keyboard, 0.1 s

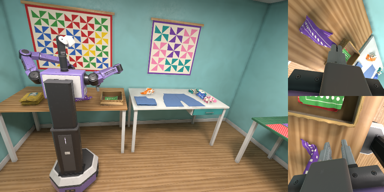R -529 680 1656, 3 99 14, 52 10 -85, 27. L -824 514 1695, 20 83 53, 59 -53 61, 1. Base. Camera 881, 4 39 92, 100 -9 0

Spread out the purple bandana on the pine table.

L> a5 f11 s8 k1 q1 x1
